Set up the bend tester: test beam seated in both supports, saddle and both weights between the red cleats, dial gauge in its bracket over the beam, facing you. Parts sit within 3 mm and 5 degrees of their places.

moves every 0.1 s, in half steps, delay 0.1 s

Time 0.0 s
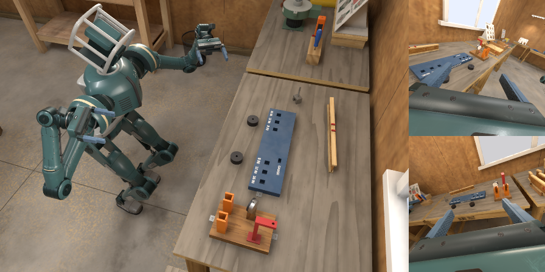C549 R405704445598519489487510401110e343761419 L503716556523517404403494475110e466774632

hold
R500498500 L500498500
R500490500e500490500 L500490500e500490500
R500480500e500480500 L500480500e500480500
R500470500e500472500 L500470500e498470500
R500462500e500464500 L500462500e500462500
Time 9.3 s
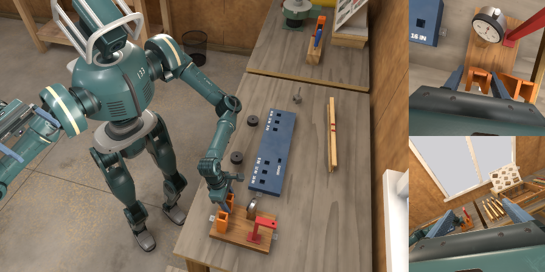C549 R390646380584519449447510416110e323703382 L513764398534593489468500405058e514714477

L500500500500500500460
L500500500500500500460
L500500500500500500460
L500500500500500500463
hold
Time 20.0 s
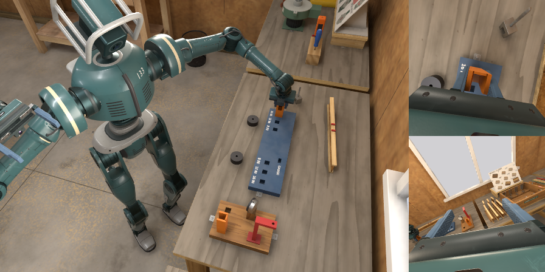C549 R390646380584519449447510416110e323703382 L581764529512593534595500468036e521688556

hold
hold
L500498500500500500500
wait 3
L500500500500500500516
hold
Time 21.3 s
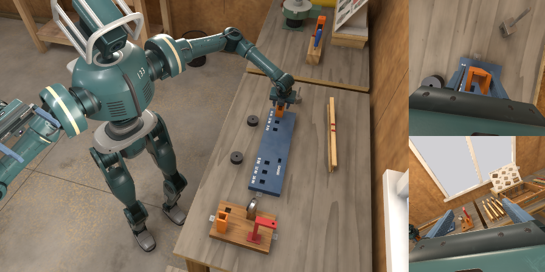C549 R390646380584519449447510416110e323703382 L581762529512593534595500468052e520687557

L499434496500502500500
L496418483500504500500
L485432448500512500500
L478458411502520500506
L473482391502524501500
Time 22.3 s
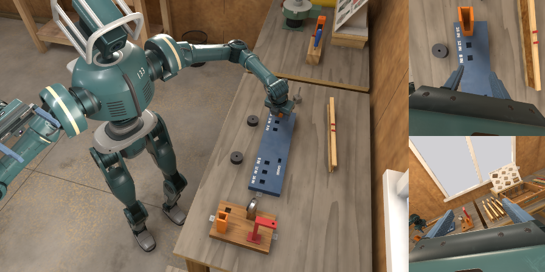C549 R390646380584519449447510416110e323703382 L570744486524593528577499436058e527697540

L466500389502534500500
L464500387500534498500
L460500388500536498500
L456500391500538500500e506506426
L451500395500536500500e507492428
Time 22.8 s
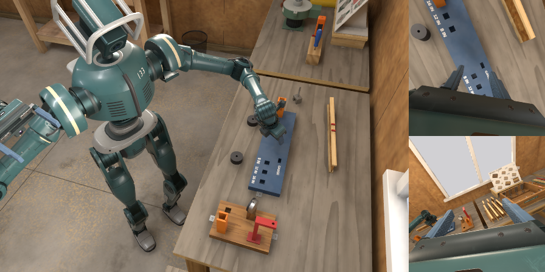C549 R390646380584519449447510416110e323703382 L559744455533593519551500414058e530703518

L447500396500536500500e502494425
L445500394500536500500
L441500397500536498500
L438500400500536498500
L435500403498536500500
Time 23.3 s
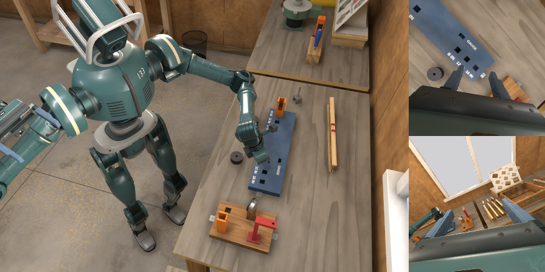C549 R390646380584519449447510416110e323703382 L544744426538592507519500402058e528703497

L431500404498534500500
L429500406500532498500
L427500407500532498500
L427500407500530500500
L428500409500526500500
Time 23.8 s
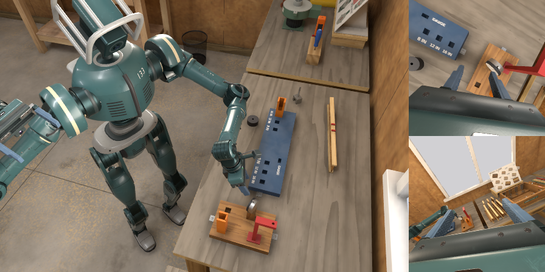C549 R390646380584519449447510416110e323703382 L524744400539592496488500401058e519703475

L431502412498524499500
L438508425498522499500
L450512438498516500500
L464516455498512500500
L478520470500508500500
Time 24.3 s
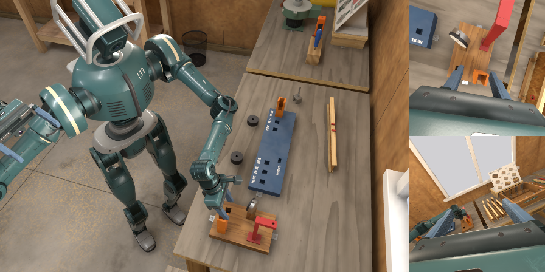C549 R390646380584519449447510416110e323703382 L508747381538592488470500404058e507701460

L490514486500504500500
hold
hold
hold
L498522500
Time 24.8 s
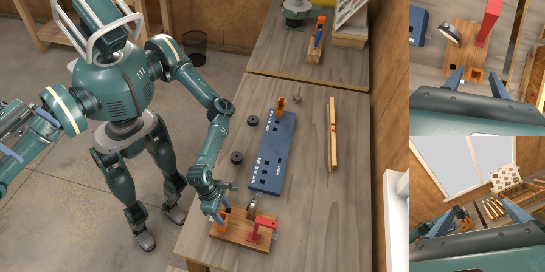C549 R390646380584519449447510416110e323703382 L507748379537592487469500405058e505702459

L498546500
L498556500
L498554500
L500544500
L500532500
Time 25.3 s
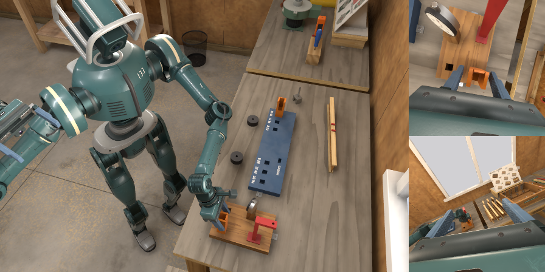C549 R390646380584519449447510416110e323703382 L507762379537592488469500405058e503707459

L500516500
hold
hold
L498500500500500500460
L500500500500500500460
L500500500500500500460
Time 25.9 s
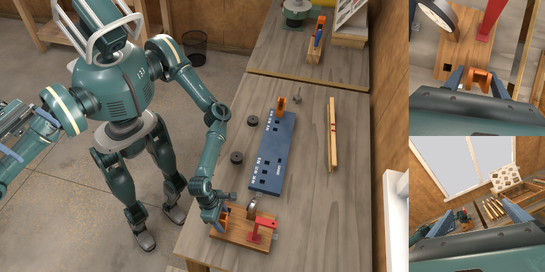C549 R390646380584519449447510416110e323703382 L507764379537592487469500405049e502708459

L500500500500500500460
L500500500500500500460
hold
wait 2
L500490500
L500478500
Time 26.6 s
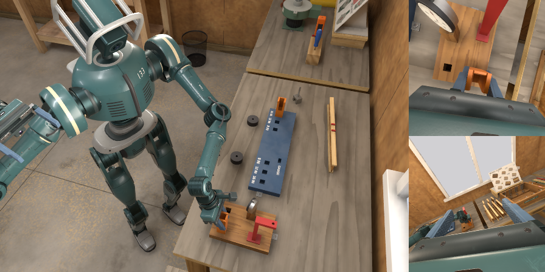C549 R390646380584519449447510416110e323703382 L507763379537592488469500405036e503708459

L500462500
L500452502
L505454511500506500500
L510462524500512500500
L518470541500520500500
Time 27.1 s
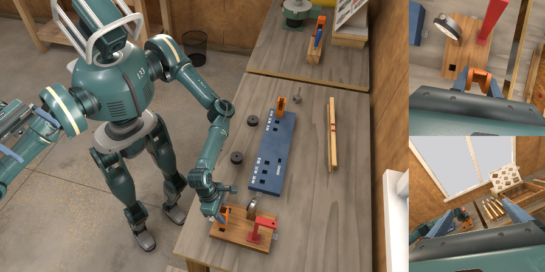C549 R390646380584519449447510416110e323703382 L508753382537592486464500407036e508704462

L527476557500526500500
L532484572500534500500
L538488579500540500500
L549490583500546500500
L561492580500552500500
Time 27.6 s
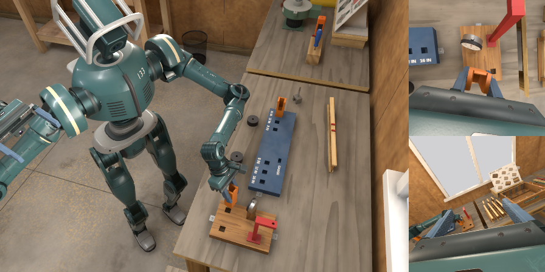C549 R390646380584519449447510416110e323703382 L518748401530592474435499424036e525703487

L575492568500554500500
L586492555500552500500
L591492541500548500500
L592492531500544498500
L582498523500536498500
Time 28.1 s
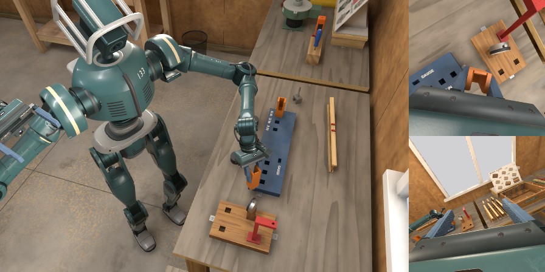C549 R390646380584519449447510416110e323703382 L541746415514592463407499463036e531698511

L568504518500528498500
L548512513500518498500
L529518507500512498500
L514512505
hold
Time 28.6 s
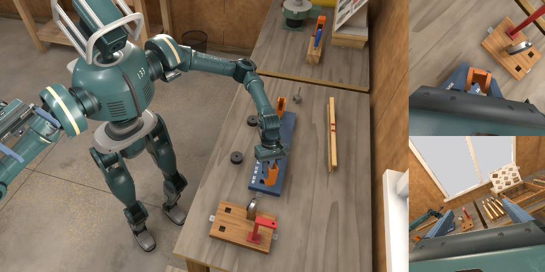C549 R390646380584519449447510416110e323703382 L553750418508592461402500479036e531698513

hold
hold
B499501499
B498504496
B496508493
B493512489
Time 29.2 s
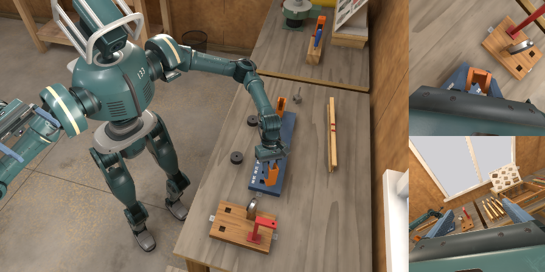C549 R390646381584519449446510416110e322703385 L553750418508592461402500479036e532698513

B490515485
B488519481
B487523478
B485526475
B483529473
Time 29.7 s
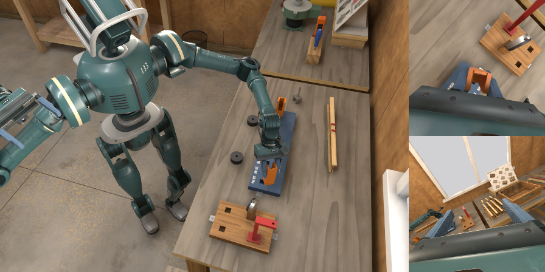C549 R386646394580519443441510420110e319703404 L551750420506592461401500486036e538698516

B481532470
B481534468
B480535467
B479537465
B478538464
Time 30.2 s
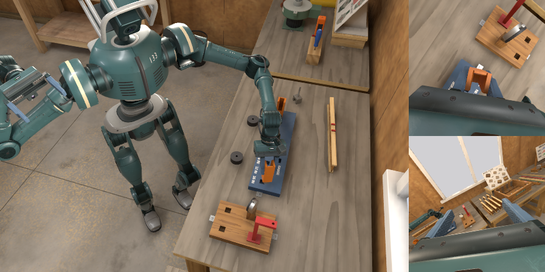C549 R383646417572519434431510428110e317703436 L550750423501592460400500498036e549698520

B478538464
B479538464
B479538464
B479537465
B480535467
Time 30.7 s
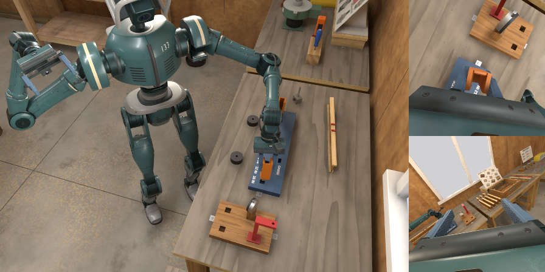C549 R382646443562519424422510438110e320703471 L548750426495592461401500512036e561698522

B481533468
B482531470
B483529472
B484526475
B486523478
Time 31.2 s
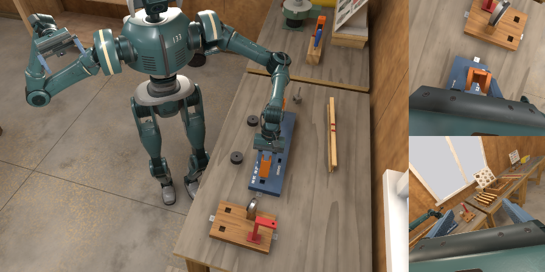C549 R385646466553519417415510448110e325703500 L547750429490592461403500524036e570698523

B489520482
B491516485
B493512488
B495508492
hold
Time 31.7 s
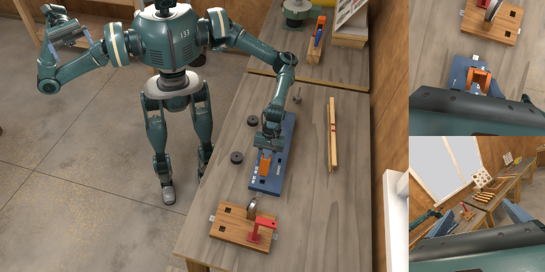C549 R387646477548519414412510453110e329703513 L547750430488592462405500530036e575698523

hold
hold
hold
hold
L501510496
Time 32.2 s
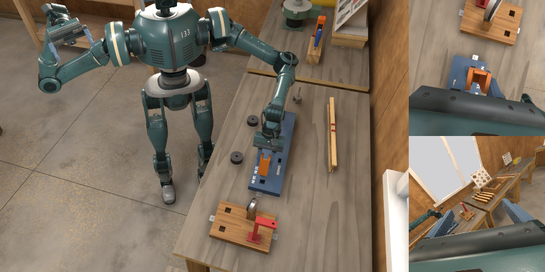C549 R387646477548519414412510453110e329703513 L547750430488592462405500530036e575698523

L504522491500502500500
L504526491500504500500
L504520493
L501510496
hold
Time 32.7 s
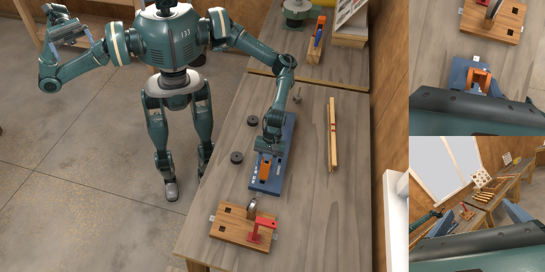C549 R387646477548519414412510453110e329703513 L548755428487592462405500532036e574700522

hold
hold
L500500500
L498506500502500500500
L498510499
L498510499
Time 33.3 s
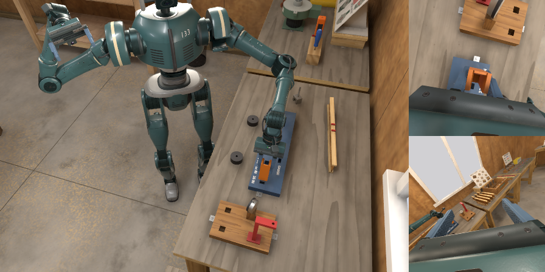C549 R387646478548519414412510453110e329703513 L547756428487592463405500532036e573701521

L500508500
L500508502
L500510500
L500510500
L500508500
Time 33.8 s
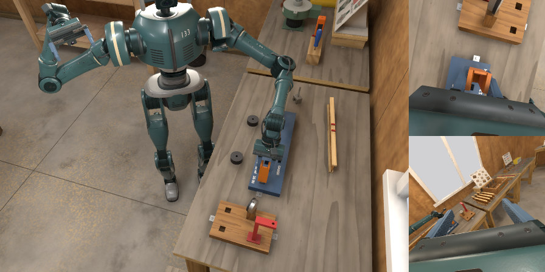C549 R387646478548519414412510453110e329703513 L547759428488592463405500532036e573702521

L500510500
L500510500
L500510500
L500508502
L500510502
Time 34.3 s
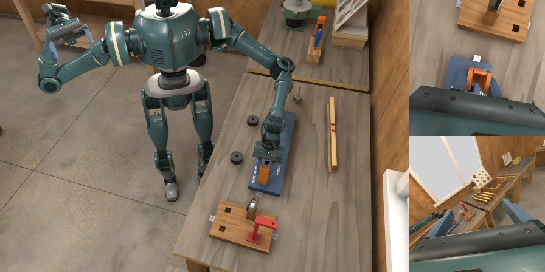C549 R387646477548519414412510453110e329703513 L547763428488592463405500532036e572703521

L500510500
L500510500
L500510500
hold
hold
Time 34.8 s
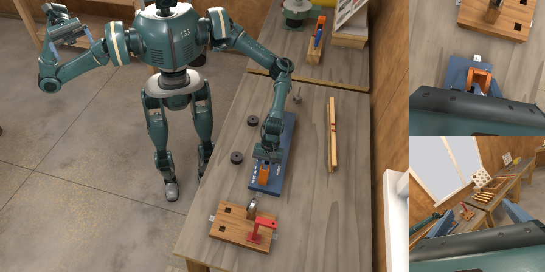C549 R387646478548519414412510453110e329703513 L547764428488592463405500532036e572704520

L502500500500500500500
hold
hold
L500500500
L500498500
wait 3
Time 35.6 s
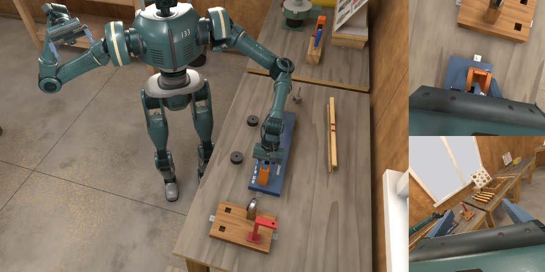C549 R387646477548519414412510453110e329703513 L547764428488592463405500532036e572704521

L500500500500500500516
hold
hold
hold
L500498500
L500484500
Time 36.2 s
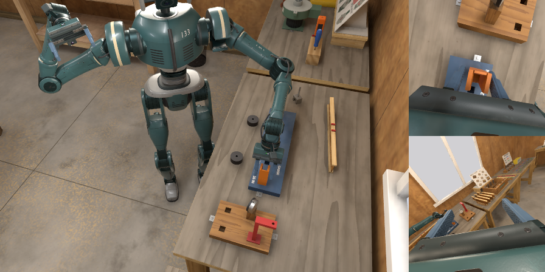C549 R387646478548519414412510453110e329703513 L547764428488592463405500532052e572704521

L500462502
L506436507
L518418514
L550440535
L582476558500498502496
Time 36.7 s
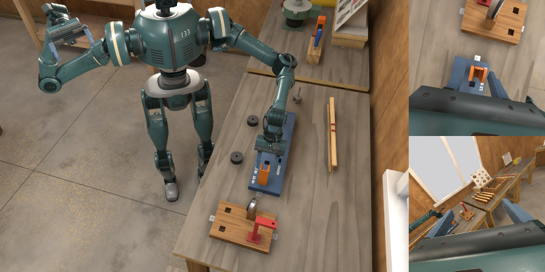C549 R387646477548519414412510453110e329703513 L551749430488592463405500532052e577697525

L597502568
L598510570500498500500
L598516570
L598518570500498500500
L598518570500496500500
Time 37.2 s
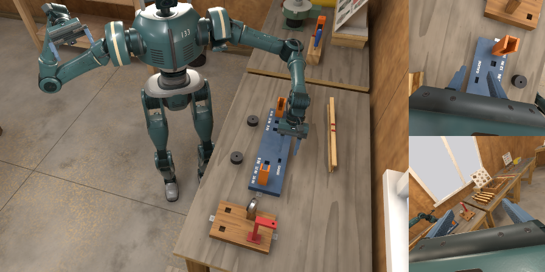C549 R387646478548519414412510453110e329703513 L577750449488592463405500530048e585693547

L599518568500496500500
L599516568500496500500
L597516568
L597518568500498500500
L598518570500496500500
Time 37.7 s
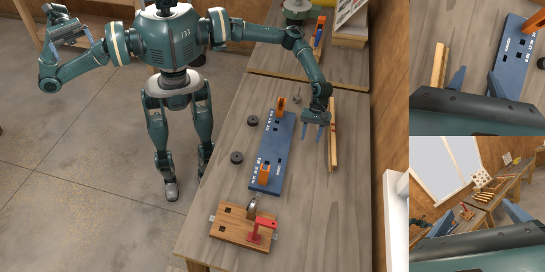C549 R387646478548519414412510453110e329703513 L604755469489592462404500527048e588689560

L597518568
L595520565500498500500
L583522560
L568524551502498500500
L548528535
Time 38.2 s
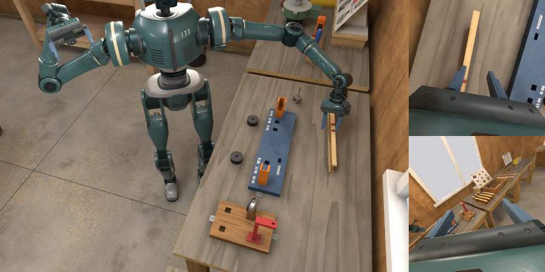C549 R387646478548519414412510453110e329703513 L629760487489592462403499525048e587690562

L530528521
L517516510500500498500
hold
L500500500
hold
